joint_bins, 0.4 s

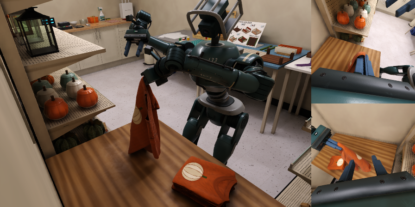R joints 127 53 -84 112 -84 71 39, 464 -136 1275, 68 39 -62, 49 -87 -2, 50. L joints 105 34 -80 77 133 -70 -43, 525 35 1204, 3 -80 -60, -100 -3 0, 3. Torso joints 377. Base. Camera 997 690 1551, -54 -69 -49, -76 64 -6

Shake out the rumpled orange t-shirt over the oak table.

96 174 135 163 131 76 82 115 145 118 130 109 126 102 136 0 128 128 128 128
